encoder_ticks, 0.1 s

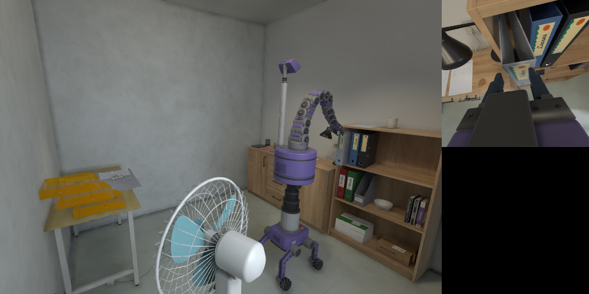R joints -5 8 5 30 29 -5 -35, 658 15 334, 75 0 -66, 0 -100 0, 56. Torso joints 241. Base. Camera -1461 -1199 671, 51 83 -22, 85 -52 0
1993,2138,2110,2388,2374,1992,1647,56,241,0,0,2048

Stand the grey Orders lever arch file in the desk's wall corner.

2035,2141,2016,2362,2468,2057,1699,27,241,0,0,2048
